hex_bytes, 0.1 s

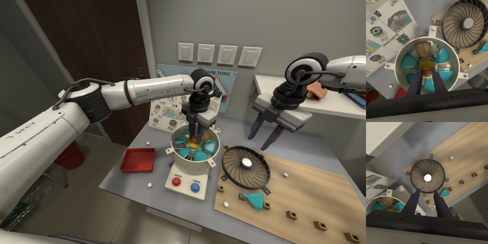R 277 357 284, 0 100 0, 47 0 -88, 45. L 54 414 346, 0 100 1, 68 1 -73, 28. Base. Head 10 42. Camera 585, 0 67 74, 100 0 0

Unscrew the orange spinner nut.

800800800800800800A6B8007F97FE7FB7F56BAFFF800800800800800
